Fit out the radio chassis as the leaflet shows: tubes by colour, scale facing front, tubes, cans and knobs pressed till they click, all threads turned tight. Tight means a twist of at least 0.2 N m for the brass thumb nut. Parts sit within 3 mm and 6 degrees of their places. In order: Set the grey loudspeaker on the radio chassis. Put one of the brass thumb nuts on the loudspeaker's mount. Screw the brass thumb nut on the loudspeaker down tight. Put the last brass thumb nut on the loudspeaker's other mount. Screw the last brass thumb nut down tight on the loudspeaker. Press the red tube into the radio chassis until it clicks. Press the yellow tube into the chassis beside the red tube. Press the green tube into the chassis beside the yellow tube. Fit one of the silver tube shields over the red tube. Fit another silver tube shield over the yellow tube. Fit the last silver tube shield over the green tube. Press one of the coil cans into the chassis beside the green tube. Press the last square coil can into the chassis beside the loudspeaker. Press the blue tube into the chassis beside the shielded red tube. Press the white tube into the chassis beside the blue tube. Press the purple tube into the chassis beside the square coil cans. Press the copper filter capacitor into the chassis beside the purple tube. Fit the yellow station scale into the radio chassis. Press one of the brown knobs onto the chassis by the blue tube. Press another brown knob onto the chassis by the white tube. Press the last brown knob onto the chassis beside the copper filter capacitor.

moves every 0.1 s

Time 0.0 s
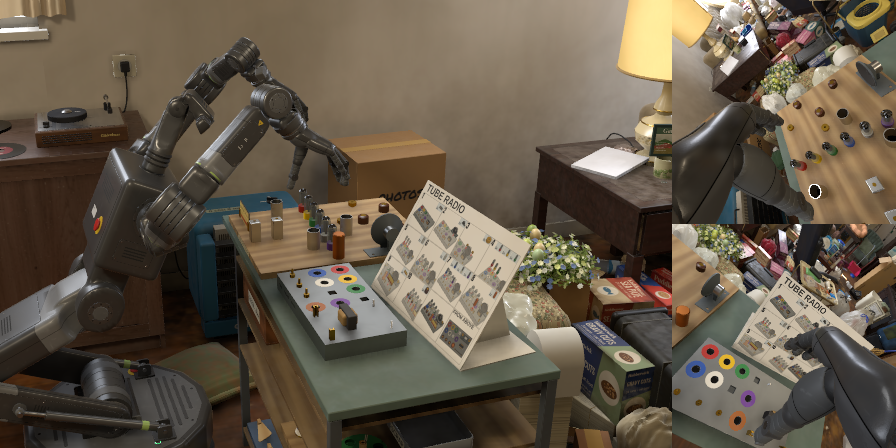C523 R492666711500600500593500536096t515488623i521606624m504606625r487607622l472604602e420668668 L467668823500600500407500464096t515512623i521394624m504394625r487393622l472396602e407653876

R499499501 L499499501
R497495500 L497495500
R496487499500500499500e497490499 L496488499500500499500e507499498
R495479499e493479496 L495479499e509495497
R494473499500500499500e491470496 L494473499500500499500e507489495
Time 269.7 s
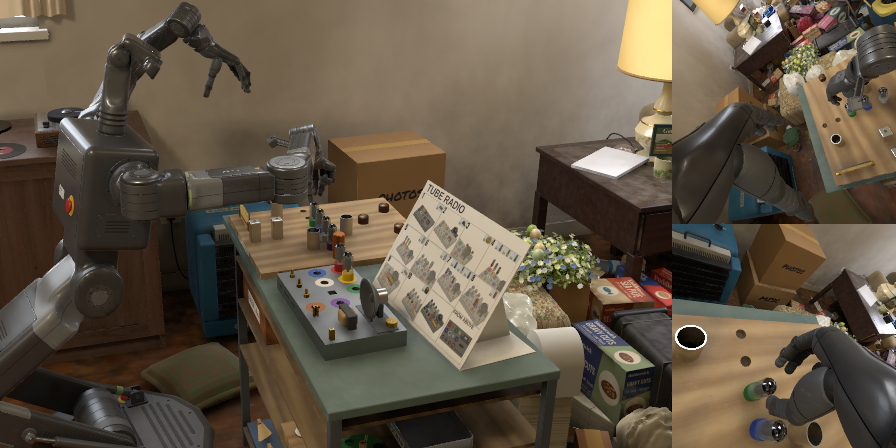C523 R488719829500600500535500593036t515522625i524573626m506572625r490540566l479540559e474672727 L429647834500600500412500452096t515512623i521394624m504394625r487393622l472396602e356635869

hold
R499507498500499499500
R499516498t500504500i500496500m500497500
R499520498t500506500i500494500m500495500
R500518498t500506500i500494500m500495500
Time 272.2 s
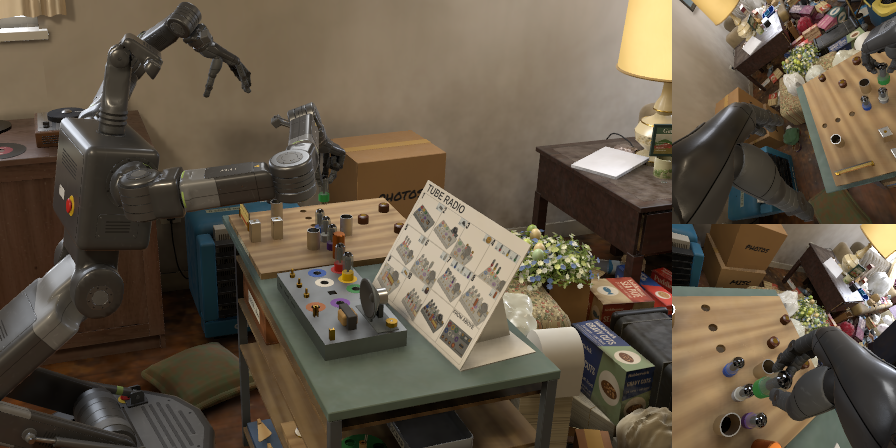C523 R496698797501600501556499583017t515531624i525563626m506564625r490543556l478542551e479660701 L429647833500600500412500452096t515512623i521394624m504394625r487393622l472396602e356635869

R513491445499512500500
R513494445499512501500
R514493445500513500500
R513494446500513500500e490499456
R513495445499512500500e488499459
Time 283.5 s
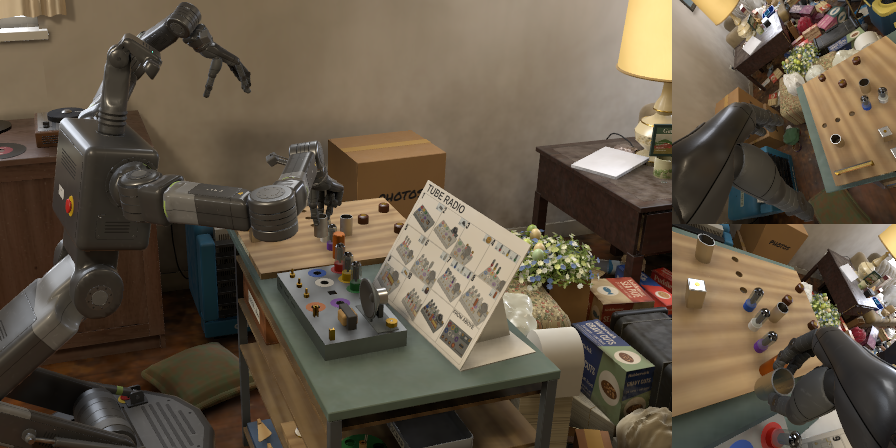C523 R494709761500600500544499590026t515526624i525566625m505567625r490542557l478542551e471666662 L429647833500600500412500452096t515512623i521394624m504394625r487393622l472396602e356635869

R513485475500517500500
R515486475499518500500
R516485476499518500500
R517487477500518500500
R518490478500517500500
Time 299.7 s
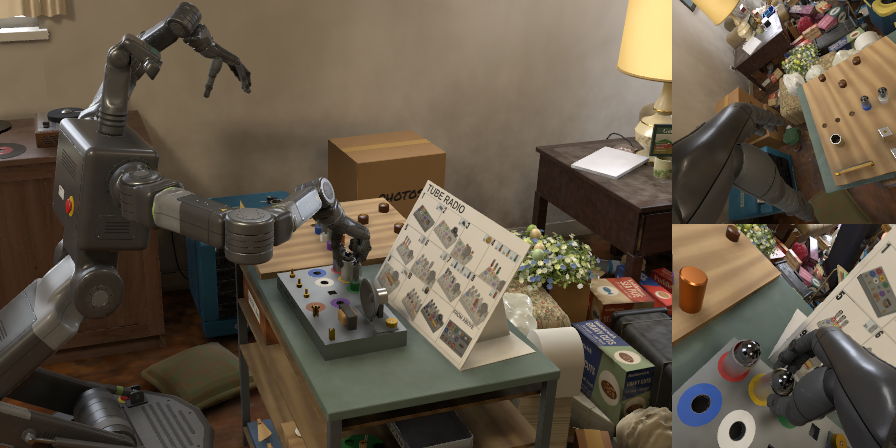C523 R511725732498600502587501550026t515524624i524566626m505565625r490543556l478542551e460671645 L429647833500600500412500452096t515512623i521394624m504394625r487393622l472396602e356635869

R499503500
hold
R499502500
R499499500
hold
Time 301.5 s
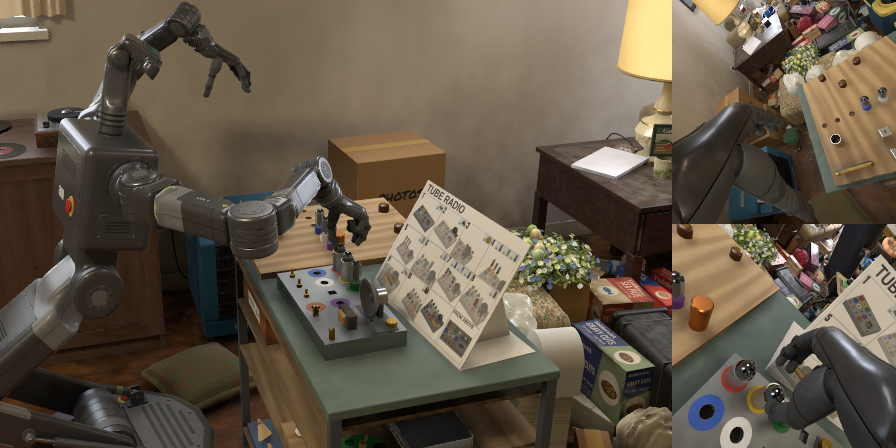C523 R509712737499600501585501552045t514516624i524576626m506575625r490542559l478541554e462668648 L429647833500600500412500452096t515512623i521394624m504394625r487393622l472396602e356635869

R479492543500492500500t501500500r500499504l500500503e519494528
R477502548500491500500l500500503e520495531
R476502549500491499500r500500502l500500502
R476502549500491499500r500500502
R476502549500491500500r500500502
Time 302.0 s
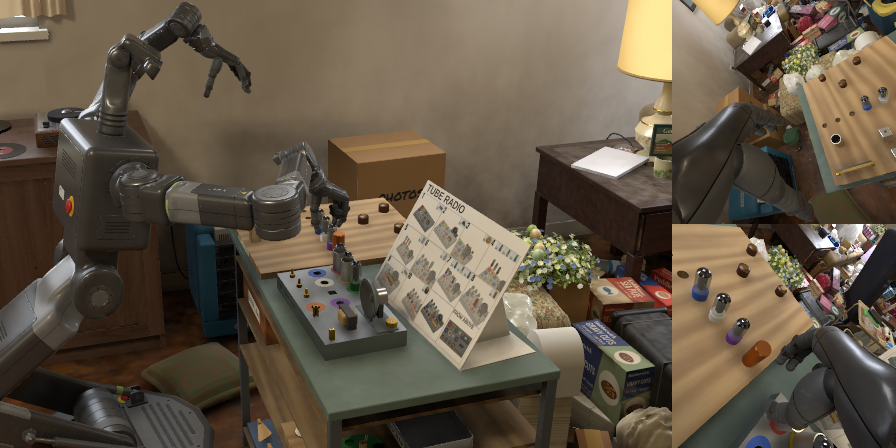C523 R497713763499600500575501566046t515516624i524577626m506577625r490541564l478540558e473666665 L429647833500600500412500452096t515512623i521394624m504394625r487393622l472396602e356635869

R476502548500491500500r500500502l501500501e515498542
R476503548500491500500e513499543
R476502549501491499500e510499545
R476503548501491500500r500500501l500499501e507500546
R477502547500491500500
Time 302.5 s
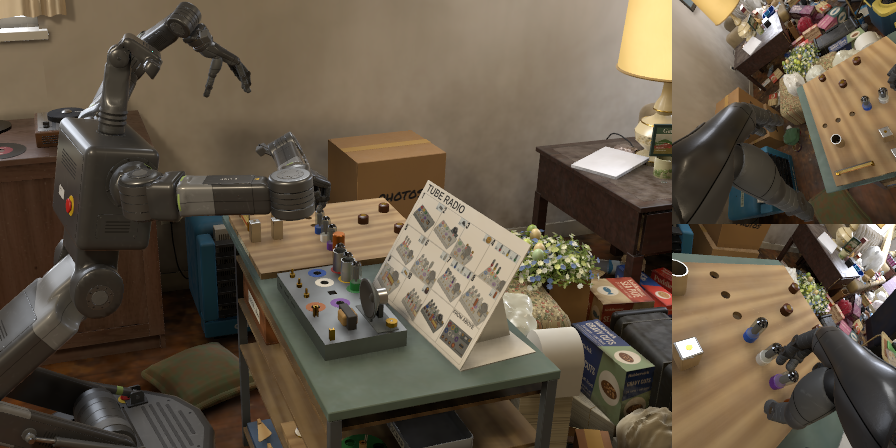C523 R484715790499600500563501578046t515516624i524577626m506577625r490541566l479539559e479666689 L429647833500600500412500452096t515512623i521394624m504394625r487393622l472396602e356635869

R476503547500491500500
R476502548501491499500
R477502548501492499500e496501547
R477502547500492499500e493500547
R476502548500491500500e490502547
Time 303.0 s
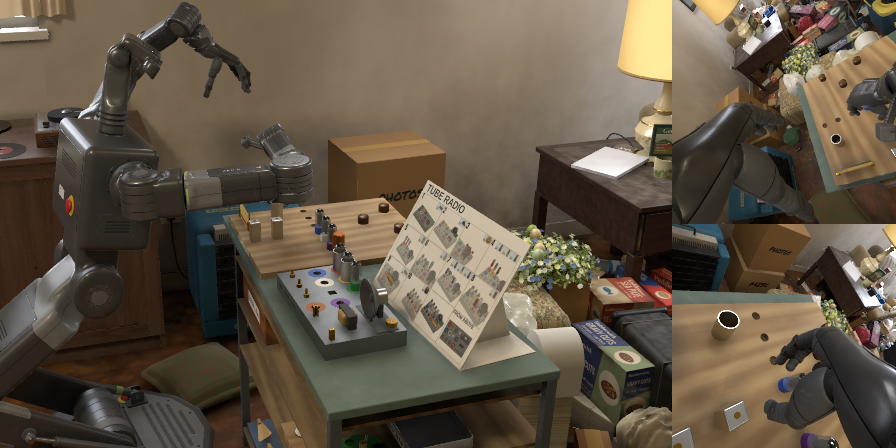C523 R472717816500600499550501587046t515516624i524577626m506577625r490541566l479539560e478666715 L429647834500600500412500452096t515512623i521394624m504394625r487393622l472396602e356635869

R476503547501491500500e488504544
R477503547501491499500e485505543
R479505545501491499500e482507543
R481508539501493500500e482508536
R487513525501495500500
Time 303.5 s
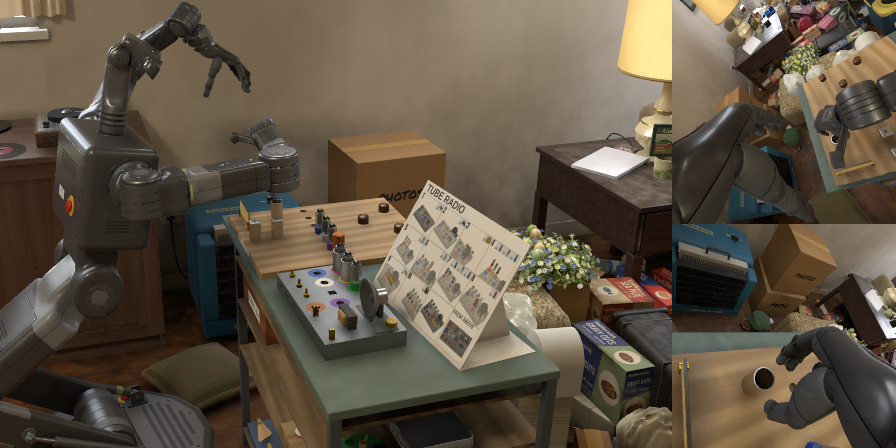C523 R461720838500600499537501593046t515516624i524577626m506577625r490541566l479539560e469669738 L429647834500600500412500452096t515512623i521394624m504394625r487393622l472396602e356635869

R494517510
R499511501
hold
hold
hold
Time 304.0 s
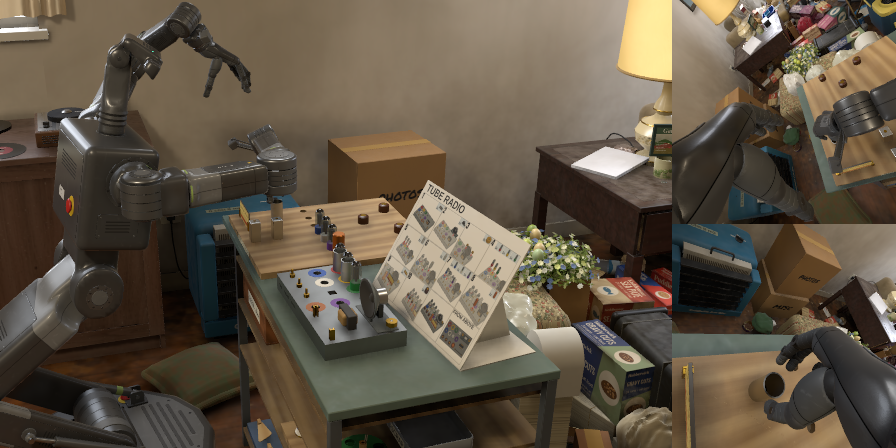C523 R460725841500600499535501594046t515516624i524577626m506577625r490541566l479539560e468672741 L429647833500600500412500452096t515512623i521394624m504394625r487393622l472396602e356635869

hold
hold
R501499498
R501499497
hold
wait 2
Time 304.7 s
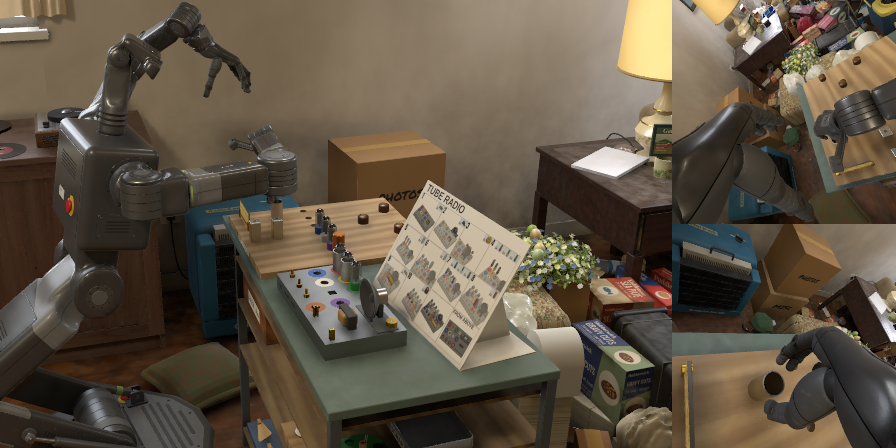C523 R460725841500600499535501594046t515516624i524577626m506577625r490541566l479539560e468672740 L429647834500600500412500452096t515512623i521394624m504394625r487393622l472396602e356635869

R500504500
R500510500t500503500i500495499m500498500
R499513499t500505500i500493499m500495500
R499511499t500505500i500494500
R499506499t500505500i500496500m500495500
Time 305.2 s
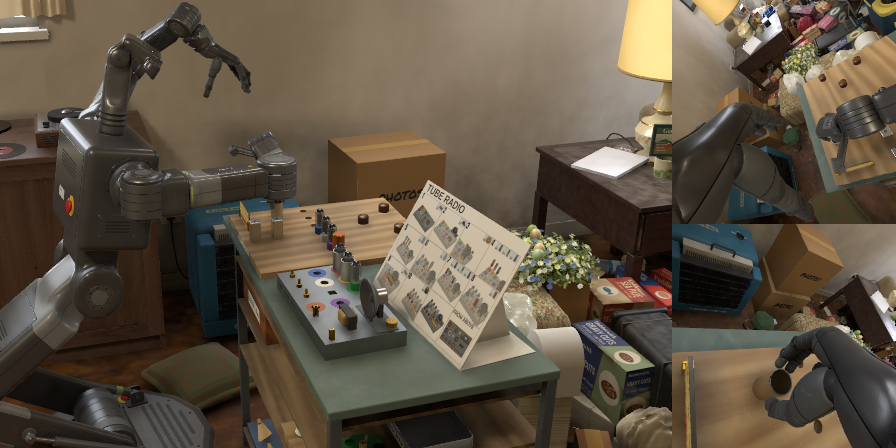C523 R460730841500600499535501594036t515520625i524571625m506573625r490541566l479539560e468675741 L429647834500600500412500452096t515512623i521394624m504394625r487393622l472396602e356635869

R500501499t500504500i500495500m500495500
Rt500504500i500495500m500495500
Rt500501500i499500500m500495500
Rt500502500i499499500m500499500
Rt500512497i499494498m500496498r500500499l500500499
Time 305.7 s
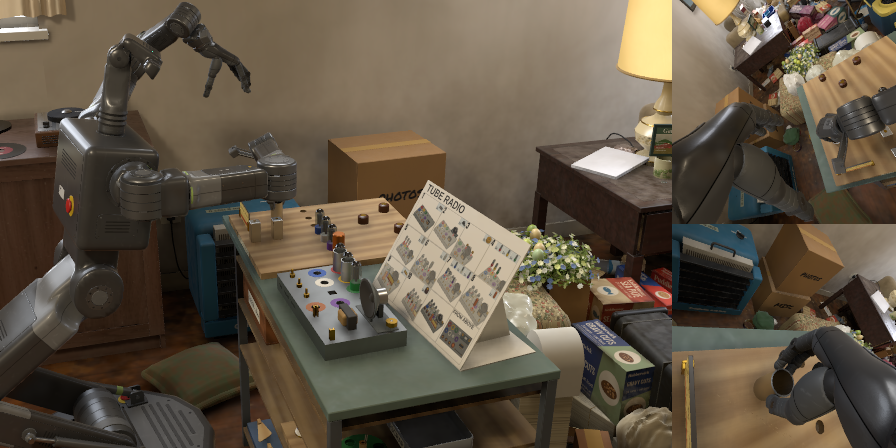C523 R460731841500600499535501594030t515522625i523568626m506568626r490541566l479539560e468676741 L429647834500600500412500452096t515512623i521394624m504394625r487393622l472396602e356635869

Rt501523494i499489497m500492497r500500497l501500497
Rt501521494m500491497
R500497498t502521494i499489497m500490496r500500497l501501497
R500488497r500500497l501500497
R502478494501501500500i498488497m499489496r500500497l500500498
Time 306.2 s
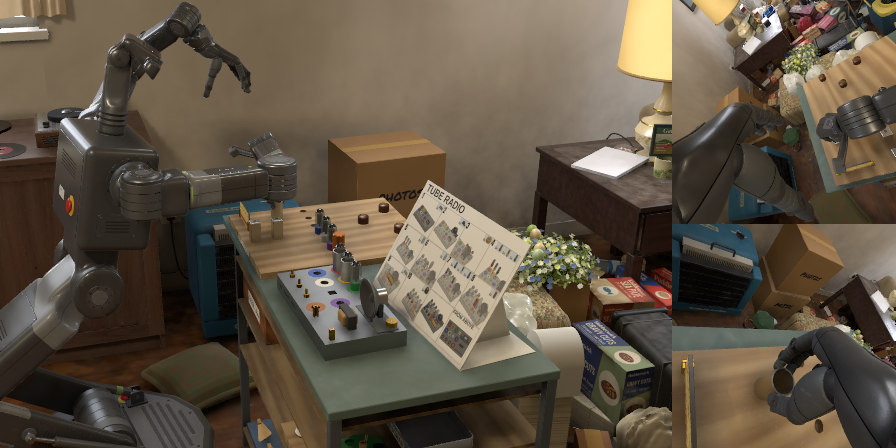C523 R460730841500600499535501594027t515525624i524567625m507568625r490541562l479540556e468675740 L429647834500600500412500452096t515512623i521394624m504394625r487393622l472396602e356635869

R508473482500504500500t502521494r500500497l500500498e509483485
R513473468500506500500e514481473
R518479456500508500500t503523493r500501497l500501498e517485463
R521485451500510500500t503526492i498486496m500488496l500501498
R522489450499510500500t503528490i498485495m500487495
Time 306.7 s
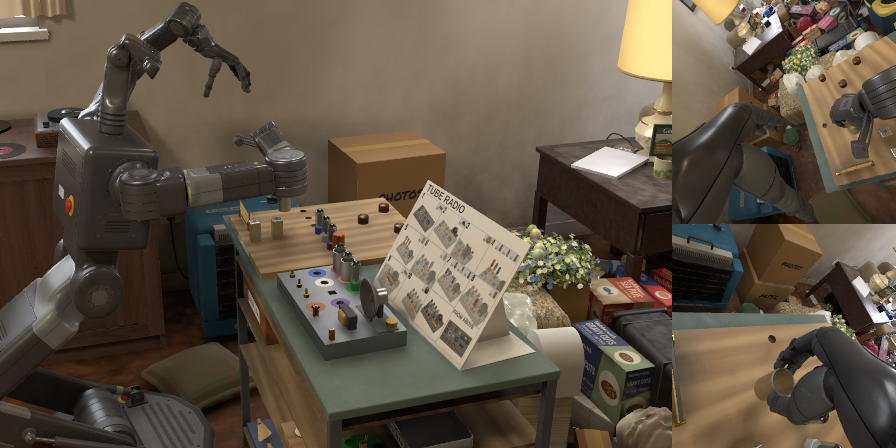C523 R468718824500600500546500589027t515525624i524567625m506567625r490541558l479540552e475667724 L429647833500600500412500452096t515512623i521394624m504394625r487393622l472396602e356635869

R522488451499510500500r499501498l500501499
R522489450500510500500l500501499e509494454
R522489449500510500500e506492453
R521489450499510500500e503494454
R521488450499510501500e500496454
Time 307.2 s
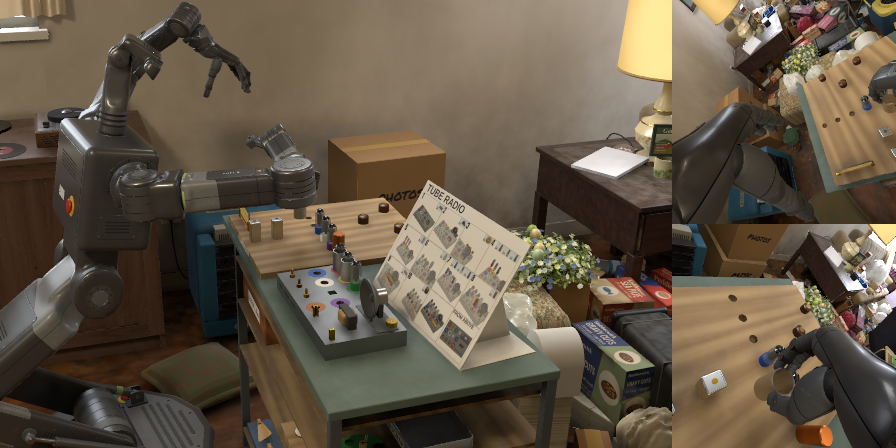C523 R480712797501600500562499579026t515526624i524566625m506567625r490542556l478541551e479664700 L429647833500600500412500452096t515512623i521394624m504394625r487393622l472396602e356635869

R522489450499510501500e497495455
R522488451500510500500e494495456
R521489450500510500500e492498456
R521489450499510500500e490499457
R522489451499510500500e488500459
